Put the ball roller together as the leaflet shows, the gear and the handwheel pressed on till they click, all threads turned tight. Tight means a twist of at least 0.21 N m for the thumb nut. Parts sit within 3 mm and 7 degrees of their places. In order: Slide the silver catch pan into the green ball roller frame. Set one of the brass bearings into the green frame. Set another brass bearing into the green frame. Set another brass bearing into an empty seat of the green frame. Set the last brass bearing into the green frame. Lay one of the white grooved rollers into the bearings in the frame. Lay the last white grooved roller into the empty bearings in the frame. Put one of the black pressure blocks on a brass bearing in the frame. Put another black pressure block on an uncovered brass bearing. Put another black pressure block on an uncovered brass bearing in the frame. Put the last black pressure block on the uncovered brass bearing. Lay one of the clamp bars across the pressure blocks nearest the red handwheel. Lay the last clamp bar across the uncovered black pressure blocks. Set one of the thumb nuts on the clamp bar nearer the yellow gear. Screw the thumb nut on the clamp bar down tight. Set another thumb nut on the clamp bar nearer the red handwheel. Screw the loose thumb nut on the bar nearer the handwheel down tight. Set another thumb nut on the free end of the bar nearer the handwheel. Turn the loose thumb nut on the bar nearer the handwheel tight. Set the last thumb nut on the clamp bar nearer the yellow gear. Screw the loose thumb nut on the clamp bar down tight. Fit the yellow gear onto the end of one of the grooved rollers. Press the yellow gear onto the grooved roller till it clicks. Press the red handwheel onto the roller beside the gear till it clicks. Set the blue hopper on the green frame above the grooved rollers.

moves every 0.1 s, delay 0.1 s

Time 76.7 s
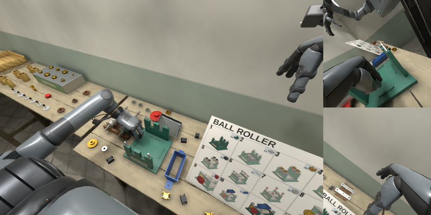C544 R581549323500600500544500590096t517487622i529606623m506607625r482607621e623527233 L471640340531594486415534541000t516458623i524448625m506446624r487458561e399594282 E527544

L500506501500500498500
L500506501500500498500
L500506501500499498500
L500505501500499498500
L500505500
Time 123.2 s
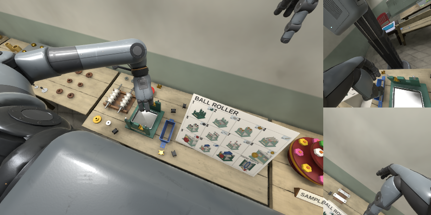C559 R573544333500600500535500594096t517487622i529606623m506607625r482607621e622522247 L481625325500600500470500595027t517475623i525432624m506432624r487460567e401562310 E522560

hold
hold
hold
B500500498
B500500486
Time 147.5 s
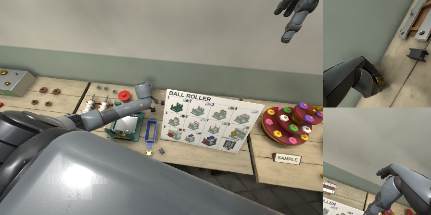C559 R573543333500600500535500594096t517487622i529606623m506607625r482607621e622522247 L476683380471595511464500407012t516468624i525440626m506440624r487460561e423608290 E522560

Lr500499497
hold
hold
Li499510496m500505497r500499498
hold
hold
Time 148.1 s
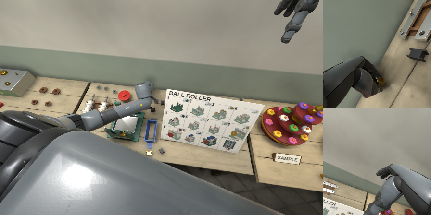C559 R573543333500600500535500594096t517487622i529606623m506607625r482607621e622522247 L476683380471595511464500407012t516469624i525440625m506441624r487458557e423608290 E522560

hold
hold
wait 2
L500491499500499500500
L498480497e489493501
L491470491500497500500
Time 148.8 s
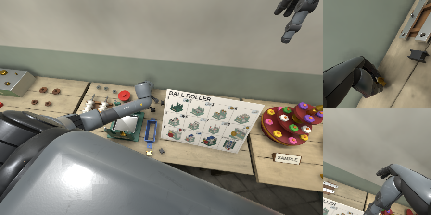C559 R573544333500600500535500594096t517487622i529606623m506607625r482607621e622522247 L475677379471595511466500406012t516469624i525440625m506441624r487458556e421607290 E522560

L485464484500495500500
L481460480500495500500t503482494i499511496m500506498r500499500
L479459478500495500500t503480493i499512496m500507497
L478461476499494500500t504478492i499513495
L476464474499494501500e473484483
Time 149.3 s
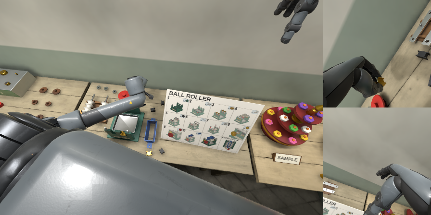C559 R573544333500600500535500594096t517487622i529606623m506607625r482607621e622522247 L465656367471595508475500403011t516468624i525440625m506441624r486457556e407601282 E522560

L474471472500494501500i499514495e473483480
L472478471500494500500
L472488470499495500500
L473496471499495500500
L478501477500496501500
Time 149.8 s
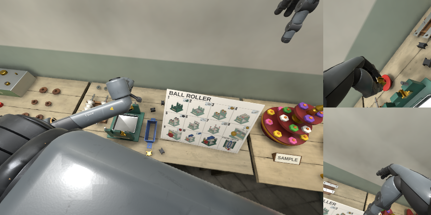C559 R573543333500600500535500594096t517487622i529606623m506607625r482607621e622522247 L451648353470595505484500401011t516468623i525440625m506441624r486457556e394592267 E522560

L485503484500497501500
L492508491
L497510497
L499508499
hold
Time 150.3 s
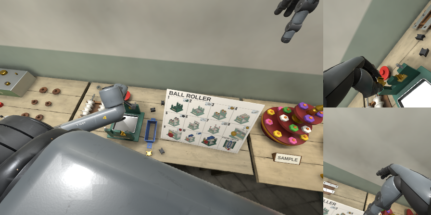C559 R573543333500600500535500594096t517487622i529606623m506607625r482607621e622522247 L447651348469595504487500401011t516468623i525440625m506441624r486457556e392590262 E522560

hold
hold
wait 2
L499500499500501500500
L499501497499505499500
L499502496499506498500
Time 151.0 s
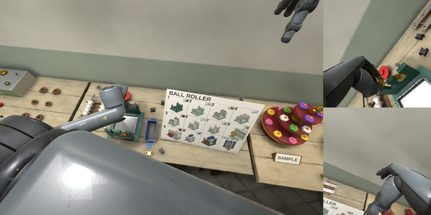C559 R573543333500600500535500594096t517487622i529606623m506607625r482607621e622522247 L447652347469595504485500401011t516468623i525440625m506441624r486457556e391589261 E522560

L499502497
L499503499
L500504500
L501505500
L501506500e501500503
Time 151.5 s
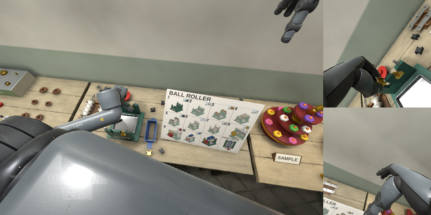C559 R573543333500600500535500594096t517487622i529606623m506607625r482607621e622522247 L446654346471596505481499402011t516468623i525440625m506441624r486457556e391588260 E522560

L500506500
L499505500
L500505500
L500505500
L500505499
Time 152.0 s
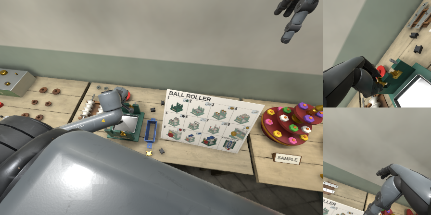C559 R573544333500600500535500594096t517487622i529606623m506607625r482607621e622522247 L446657347471596505481499402011t516468623i525440625m506441624r486457556e391589261 E522560

L500506500
L500506500
L500505500
L500505500
L500505500t503480493
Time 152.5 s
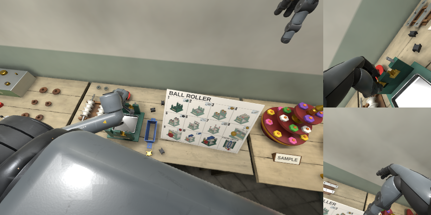C559 R573544333500600500535500594096t517487622i529606623m506607625r482607621e622522247 L446660347471596505481499402011t516468623i525440625m506440624r486457556e392591260 E522560

L500505500
L500505500
L500505499
L500505499
L500505500
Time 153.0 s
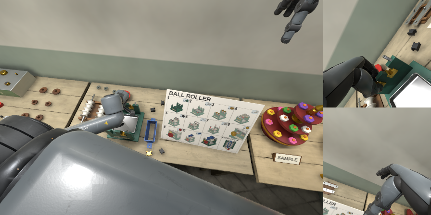C559 R573544333500600500535500594096t517487622i529606623m506607625r482607621e622522247 L446663346471596505481499402011t516468623i525440625m506440624r486457556e393592260 E522560

hold
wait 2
L499501500t502486496i499510497m500505498
Lt500497499i500502499m500501499
Lt500501500i500499500m500499500
L500500500t500501500i500499500m500499500
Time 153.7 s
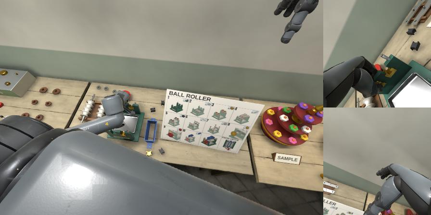C559 R573544333500600500535500594096t517487622i529606623m506607625r482607621e622522247 L446664347471596505481499402015t516470624i525438626m506439624r486457556e393592260 E522560

Lt500502500i500498500m500498500
L500498500t500502500i500498500m500498500
L500490500t501506500i501492499m500493500r500501502
L499481501500500499500t501506500i501493499r500501505
L495471503499500496500t501503500i500495499r500501505
L490463507499500494500i500499500r500501505e483473502
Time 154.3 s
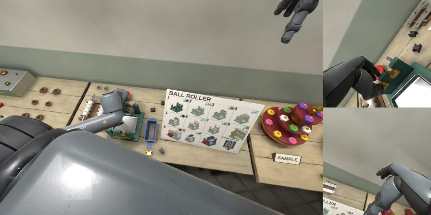C559 R573544333500600500535500594096t517487622i529606623m506607625r482607621e622522247 L445656347474596504481499402028t517476624i526431624m506432624r487458560e391588260 E522560

L485462513498500492500r500501505
L481465517498500492500r500501504
L479472519498500493500r500501503
L478481520499500494500
L476493522499500494500r500500501
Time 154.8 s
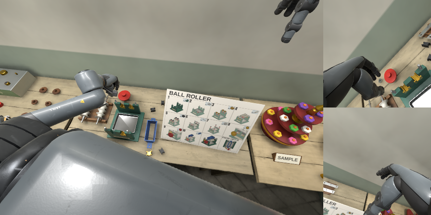C559 R573543333500600500535500594096t517487622i529606623m506607625r482607621e622522247 L434639357489599502481500402028t517475624i526431625m506432624r487460566e384574261 E522560

L473502524499500493500
L471510525499500493500
L473515524499500493500
L480514519499500495500
L487510512e501498510
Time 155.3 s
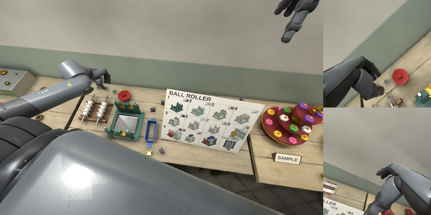C559 R573543333501600500535500594096t517487622i529606623m506607625r482607621e623522247 L422645369500600499481500402028t517475624i526431625m506432624r487459566e383570265 E522560

L494505505e500497505
Le500500501
hold
hold
B500500501
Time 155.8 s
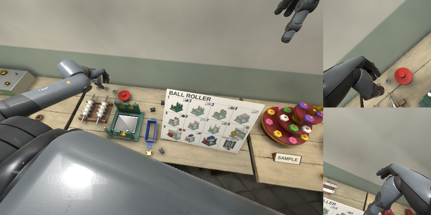C559 R573543333500600500535500594096t517487622i529606623m506607625r482607621e622522247 L420646370500600500481500402028t517475624i526431625m506432624r487459566e383570267 E522560

B500500508
B500500521
R499500500 B500500537
L498500499 B500500551
R497499501 B500500561
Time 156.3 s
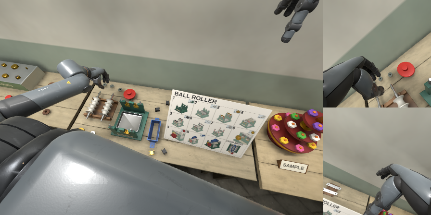C559 R572543333500600500535500594096t517487622i529606623m506607625r482607621e622522244 L420645370500600500481500402028t517475624i526431625m506432624r487459566e384570270 E522560

L497501500 B500500567
R499500500 B500500571
B500500572
R500500499 B500500569
B500500563
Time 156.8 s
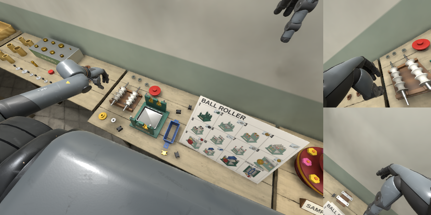C559 R572543333500600500535500594096t517487622i529606623m506607625r482607621e622522247 L420646369500600500481500402028t517475624i526431625m506432624r487459566e383570267 E522560

B500500554
B500500543
R502500499 B500500530
L502499500 B500500515
R503500498 L503499500
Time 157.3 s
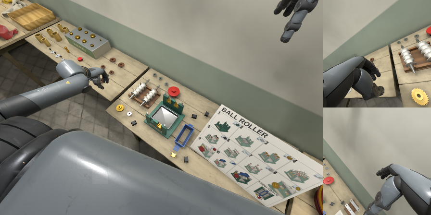C559 R573543333501600500535500594096t517487622i529606623m506607625r482607621e623522247 L420646370500600500481500402028t517475624i526431625m506432624r487459566e383570267 E522560

L503499500
hold
hold
hold
hold
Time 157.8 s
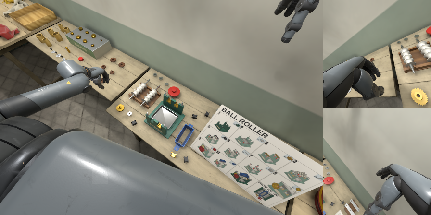C559 R573543333501600500535500594096t517487622i529606623m506607625r482607621e622522247 L420646370500600500481500402028t517475624i526431625m506432624r487459566e383570267 E522560

hold
Rr501490501
Rr504458495
Rr505437468
Rr504447448
Rr501475453
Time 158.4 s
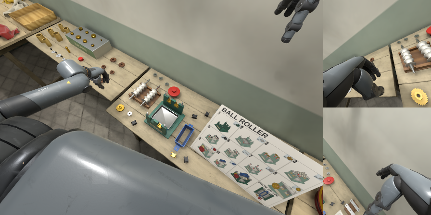C559 R573543333500600500535500594096t517487622i529606623m506607625r487552604e622522247 L420646370500600500481500402028t517475624i526431625m506432624r487459566e383570267 E522560

hold
hold
R500499500r500500497
R501492499
R502485496
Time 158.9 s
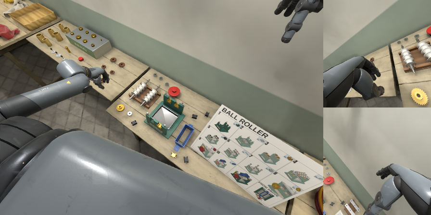C559 R573543333500600500535500594096t517487622i529606623m506607625r487540567e622522247 L420646370500600500481500402028t517475624i526431625m506432624r487459566e383570267 E522560

R506483486
R511484476
R516483465
R520483457
R522483453
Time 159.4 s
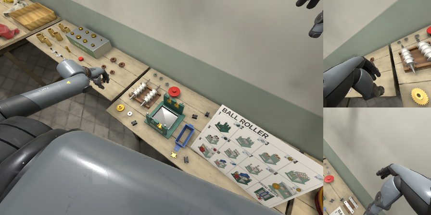C559 R580533319500600500535500594096t517487622i529606623m506607625r487540567e625520232 L420646370500600500481500402028t517475624i526431625m506432624r487459566e383570267 E522560

R521482453
R520482454
R520483455
R521483455499500499500
R521482454
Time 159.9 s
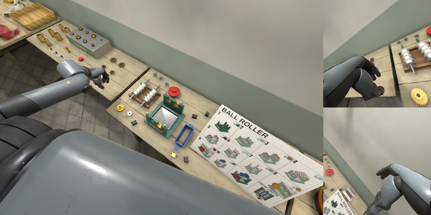C559 R592523294501600500535500594096t517487622i529606623m506607625r487540567e621518202 L420646370500600500481500402028t517475624i526431625m506432624r487459566e383570267 E522560

R521483456
R519485460e477503459
R514488470
R510492481
R505497492
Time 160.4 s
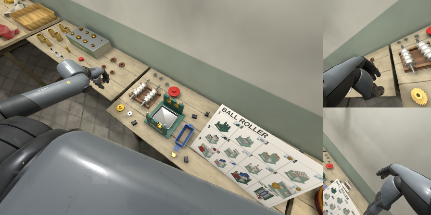C559 R601516275501600500535500594096t517487622i529606623m506607625r487540567e610519182 L420645370500600500481500402028t517475624i526431625m506432624r487459566e383570267 E522560

hold
hold
hold
hold
R499501500500500501500
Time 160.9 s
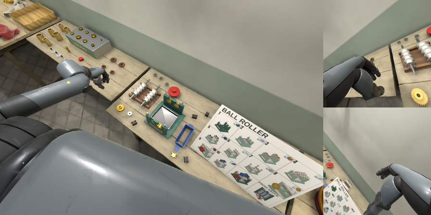C559 R601516275501600500535500594096t517487622i529606623m506607625r487540567e610519181 L420646370500600500481500402028t517475624i526431625m506432624r487459566e383570267 E522560

R497503501499499502500
R494505503498498504500
R490508504496497507500
R486511505495496509500
R483513505494495511500
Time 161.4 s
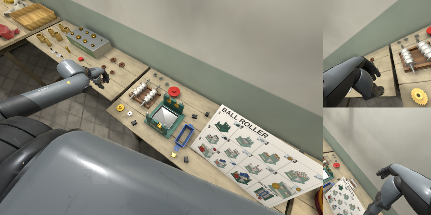C559 R595520276489599493530510595096t517487622i529606623m506607625r487540567e611518184 L420646370500600500481500402028t517475624i526431625m506432624r487459566e383570267 E522560

R479515505492495514500
R475516504490494516500
R472516503488493518500
R470515502486493520500
R468513500484493522500
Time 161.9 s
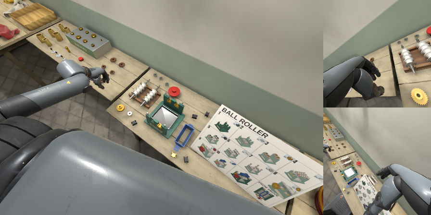C559 R581527276463588471513536593096t517487622i529606623m506607625r487540567e616518192 L420646370500600500481500402028t517475624i526431625m506432624r487459566e383570267 E522560

R467511498482493524500
R466508496480493525500
R467504495477492526500
R469499495474492527500
R472495496471492527500e511507529
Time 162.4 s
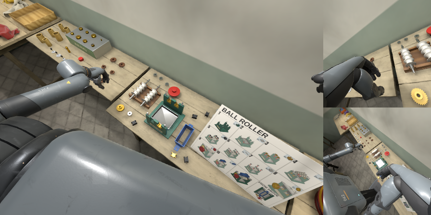C559 R562529272438543435476568569096t517487622i529606623m506607625r487540567e623521206 L420646370500600500481500402028t517475624i526431625m506432624r487459566e383570267 E522560

R476491498468492528500e509507530
R480487501466492528500e509511532
R486486507463491528500e508512534
R492487514460491527500e506514535
R497490523457490527500e505519536
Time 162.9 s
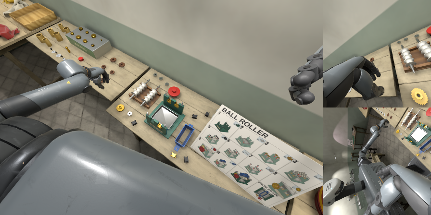C559 R552518276452452427427569502096t517487622i529606623m506607625r487540567e628527224 L420646370500600500481500402028t517475624i526431625m506432624r487459566e383570267 E522560

R500497533455490527500e502521539
R502508544453491526500e500523538
R501523553450491526500e498528538
R497543560447492524500e494535539
R487566562445495521500e490541538
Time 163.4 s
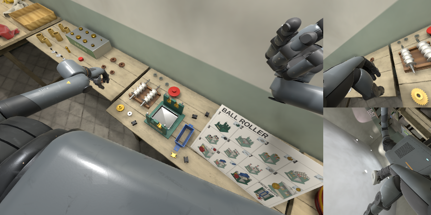C559 R553530306497400501413502450096t517487622i529606623m506607625r487540567e626542246 L420645370500600500481500402028t517475624i526431625m506432624r487459566e383570267 E522560

R471588557445497515500e486548534
R449604544445497506500e482554528
R428606525449495496500e479555520
R419589506458492488500e481547510
R425567495467489483500e486534502
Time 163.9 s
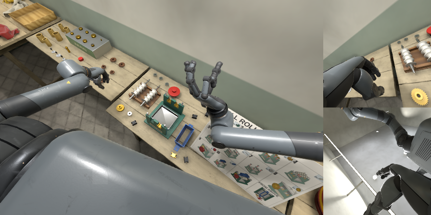C559 R523578324494434575416463461096t517487622i529606623m506607625r487540567e616570260 L420646370500600500481500402028t517475624i526431625m506432624r487459566e383570267 E522560

R436550490474486481500e492521498
R450540490478485480500e497511496
R464534493480485478500e502502495
R478532496480485477500e507494494
R493530500479487477500e511486494
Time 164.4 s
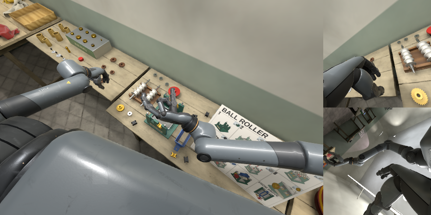C559 R495604319452484587416479450096t517487622i529606623m506607625r487540567e614576258 L420646370500600500481500402028t517475624i526431625m506432624r487459566e383570267 E522560

R508528503478490476500e513479493
R520527504477493476500e514475492
R531524504476497476500e514473491
R539521503476500475500e514473490
R544517501476502475500
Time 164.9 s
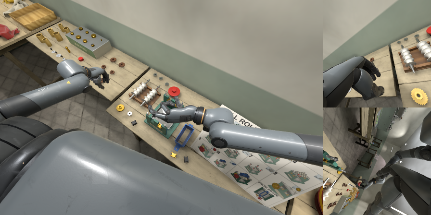C559 R508619320450538578415494448096t517487622i529606623m506607625r487540567e621563253 L420645370500600500481500402028t517475624i526431625m506432624r487459566e383570267 E522560

R548512498477505476500
R550508495479507476500e508477488
R549505492480507476500e506482489
R545501490482506477500e504481494
R538498488485503478500e502484498
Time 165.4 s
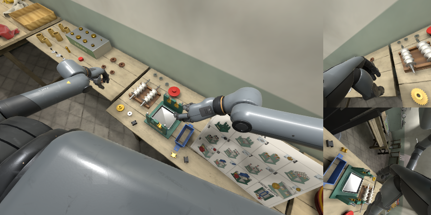C559 R537625316490582556412519456096t517487622i529606623m506607625r487540567e626550248 L420645370500600500481500402028t517475624i526431625m506432624r487459566e383570267 E522560

R529497486487498479500e499490504
R517498484488490481500e496496512
R504499483489482484500e491501522
R491499482489473488500e488504529
R481499482489467492500e483509534
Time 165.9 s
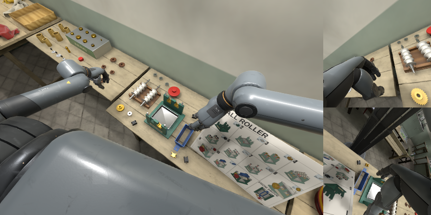C559 R542624306503592538439532427096t517487622i529606623m506607625r487540567e623547255 L420645370500600500481500402028t517475624i526431625m506432624r487459566e383570267 E522560

R474499481490465496500
R472499481491465500500
R474498481491467502500
R476496481491469503500
R479495482491472503500
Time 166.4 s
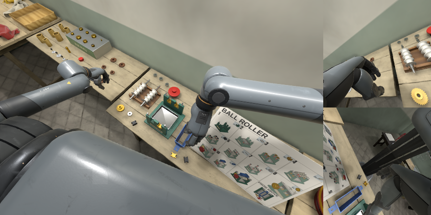C559 R528624295484597517495517402096t517487622i529606623m506607625r487540567e612553271 L420646370500600500481500402028t517475624i526431625m506432624r487459566e383570267 E522560

R482495483492474504500
R484494484492476504500
R486494486493479504500
R488494487494482503500
R490495488494485503500
